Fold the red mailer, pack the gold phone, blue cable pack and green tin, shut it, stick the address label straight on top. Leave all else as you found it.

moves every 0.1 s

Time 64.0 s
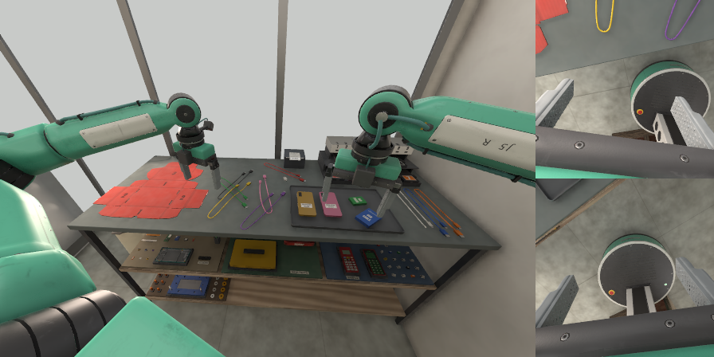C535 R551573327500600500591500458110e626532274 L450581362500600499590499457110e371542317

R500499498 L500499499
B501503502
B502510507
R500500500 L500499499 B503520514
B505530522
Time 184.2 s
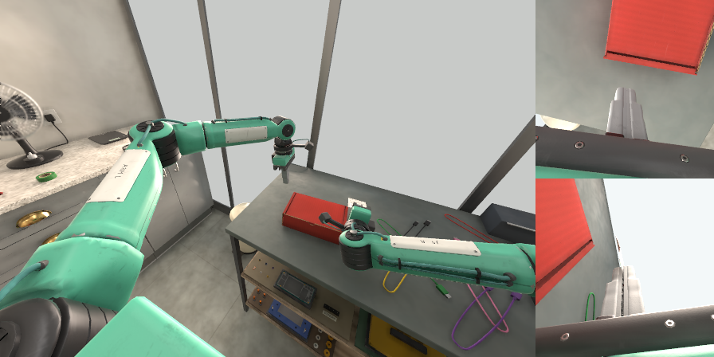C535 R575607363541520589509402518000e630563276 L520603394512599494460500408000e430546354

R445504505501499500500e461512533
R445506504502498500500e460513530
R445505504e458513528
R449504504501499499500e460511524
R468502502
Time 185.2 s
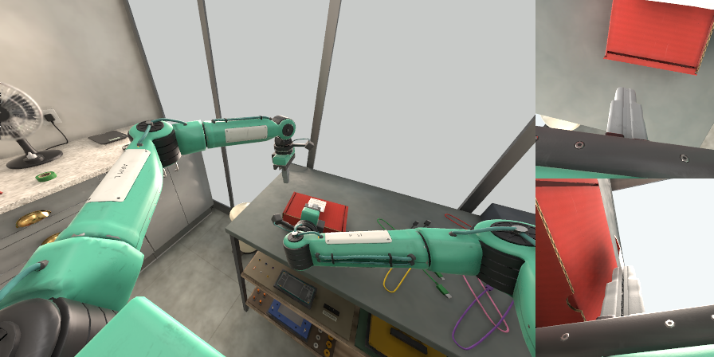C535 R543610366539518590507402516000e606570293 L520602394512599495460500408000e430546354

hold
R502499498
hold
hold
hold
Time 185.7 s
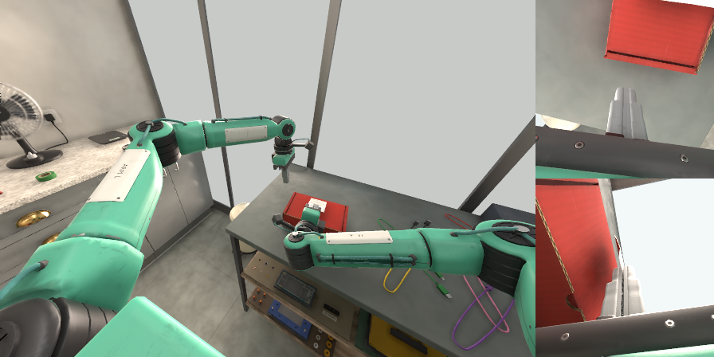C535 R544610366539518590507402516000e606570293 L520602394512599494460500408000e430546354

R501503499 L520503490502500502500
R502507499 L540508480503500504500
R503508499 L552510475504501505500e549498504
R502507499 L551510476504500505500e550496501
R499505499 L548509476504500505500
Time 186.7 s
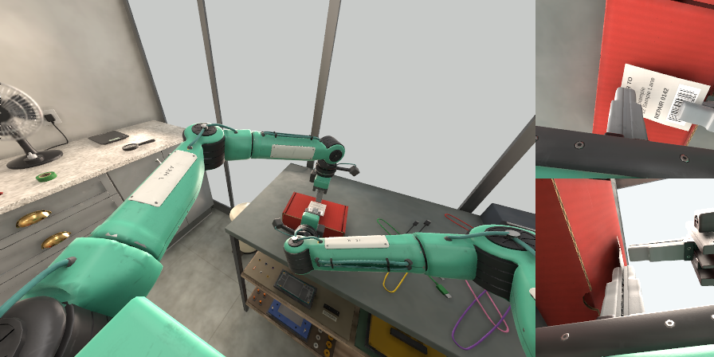C535 R544615366539518590507402516000e606573293 L550616380501600503460503409000e461548355

L499513499
R500498498501500500514 L501504499
hold
hold
hold
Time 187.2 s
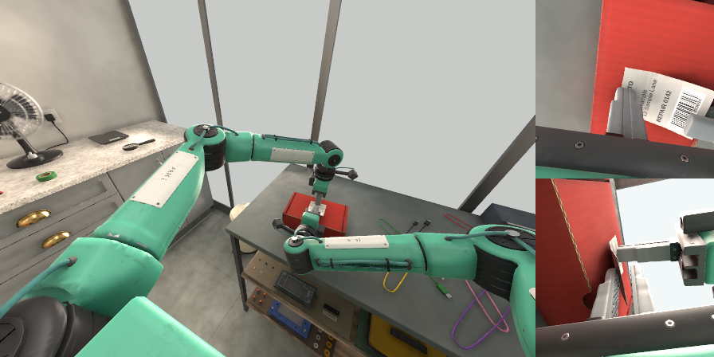C535 R544614366539517590507401516014e606573293 L550618381501600503460503408000e461549356

R500500498
R497498490
R494496480499500501500
R499496469492500504500e512497494
R507500466486500506500e521495489
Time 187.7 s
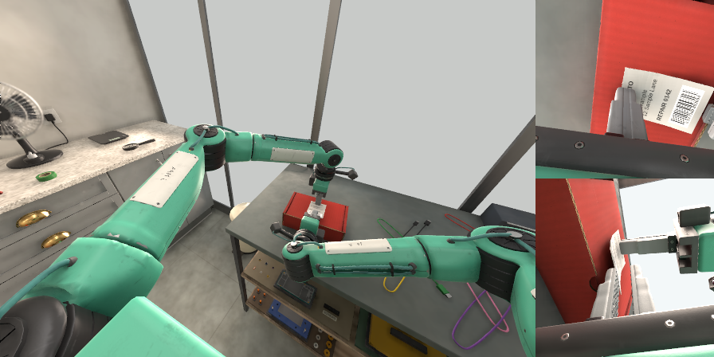C535 R543614359539522589509402520014e608573292 L551618381501600503460503408000e462549355

R509511478489500505500e515502491
R505520493
R503517503
R503506506 L500503498
R503500504 L496504490
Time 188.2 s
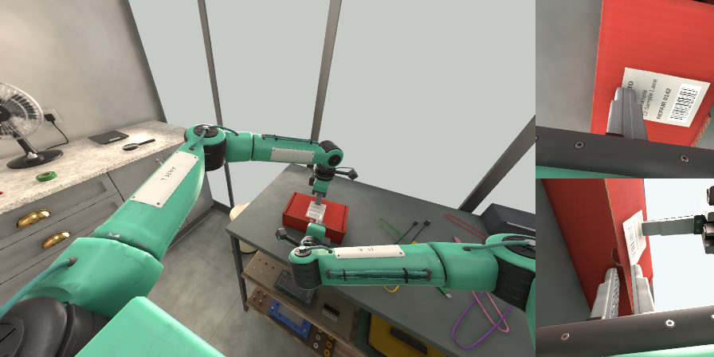C535 R545620355538532587513405530015e611575290 L550618381501600503460503408000e461549356

L492504481
L490503475
L489503474
L489503474
L488503475
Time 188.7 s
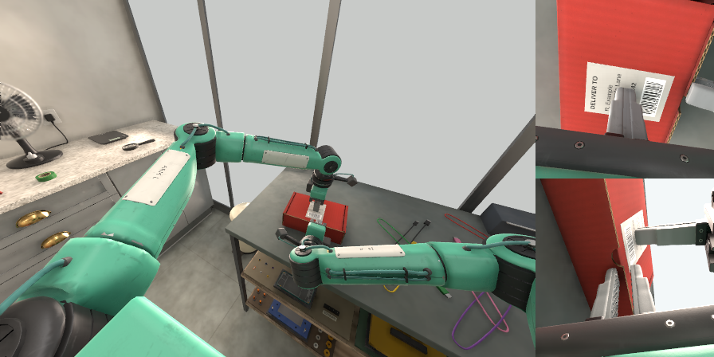C535 R545620355538533587513406530015e611575290 L546619371502600504460504408000e455548356

L489502475e492497500
L490502477e493497500
L494501484e497499500
L497501492
hold
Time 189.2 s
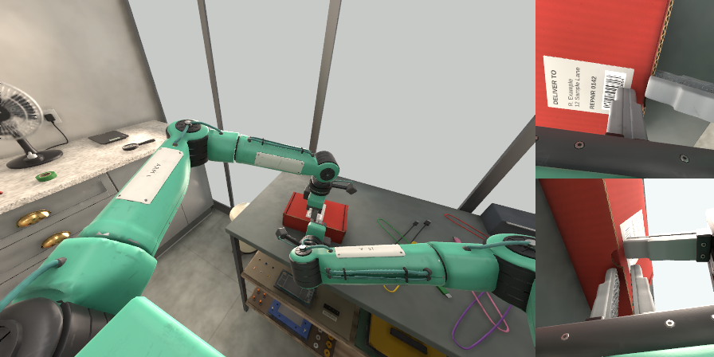C535 R545620355538533587513405530015e611575290 L543619363501600503460504408000e451546356

hold
R499481491 L498483499
R499465483499500501540e507480498 L494467501499500500540
R508464481494500503540e517478491 L484461505500500500540
R519475484488500505540e529483482 L472469509500500500540
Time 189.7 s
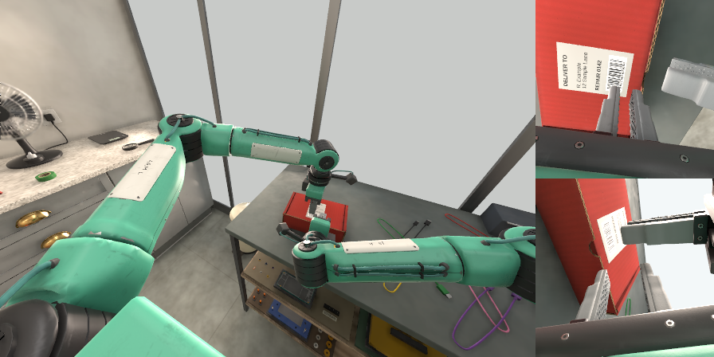C535 R546609350537536586515407533046e615568288 L539609363501600502460503409023e447541355

R529483487485500507540e535485475 L466477512500500500540
R532485488484500507540 L463481513500500500540
R533486488484500507526 L462481513500500501540
R533485487485500507500 L462481513500500501529e467494493
R533485487485500507500 L462481513
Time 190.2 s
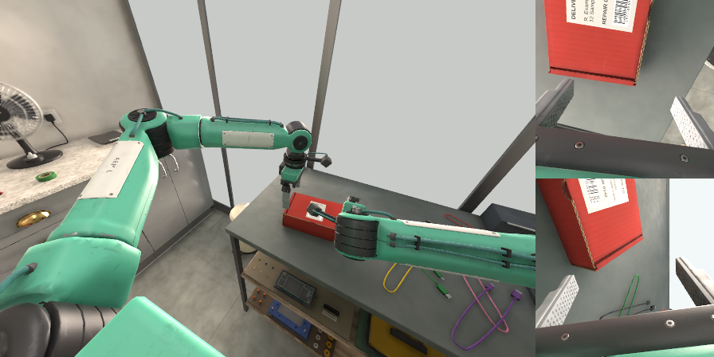C535 R562602344531563571525422558110e633561274 L520599370501600502460503409110e428538352

R534484487484500507500 L462481513
R533484487484500507500 L462482513
R531485487485501507500 L465483512
R519491491491501504500 L478489507
R507496496 L492495502
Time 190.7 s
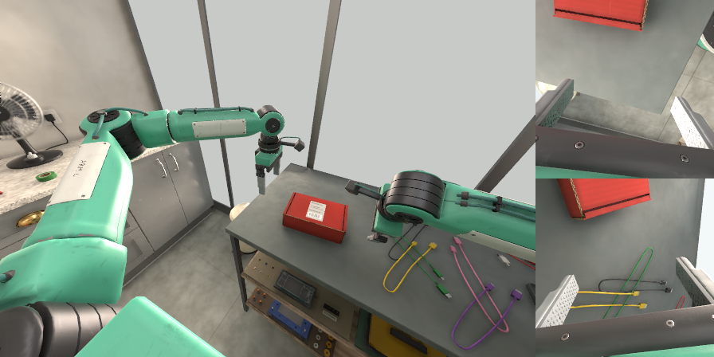C535 R578594338523582553533442575110e644556260 L502591376501600502459503409110e413538348

hold
R501500500500500500500
R500500499
hold
hold
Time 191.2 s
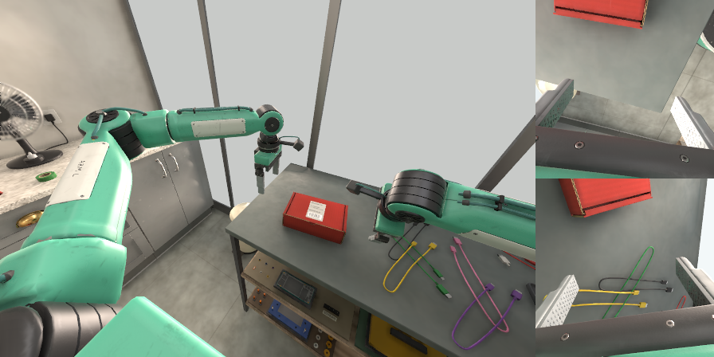C535 R578594338523582553533443575110e644556260 L502590376501600502459503409110e413538347

L501499498
L502499498
hold
hold
hold
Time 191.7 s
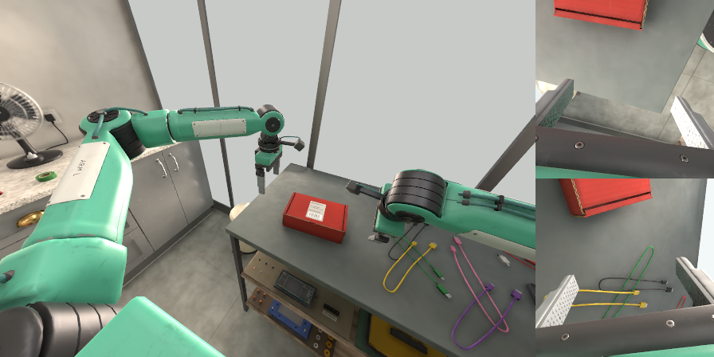C535 R578594338523582553533443575110e644556260 L503590376501600502459503409110e413537348

hold
hold
hold
hold
hold
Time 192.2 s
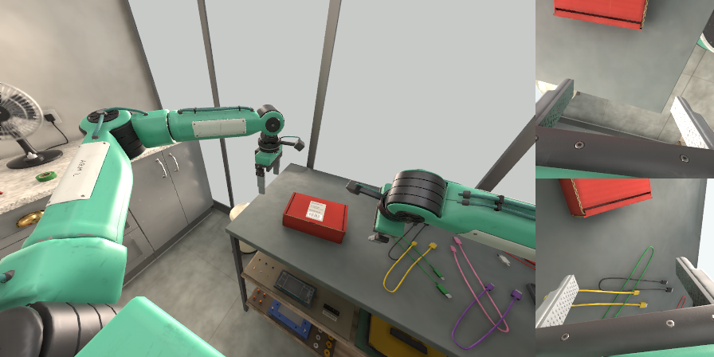C535 R578594338523582553533443575110e644556260 L503590376501600502459503409110e413537348

done
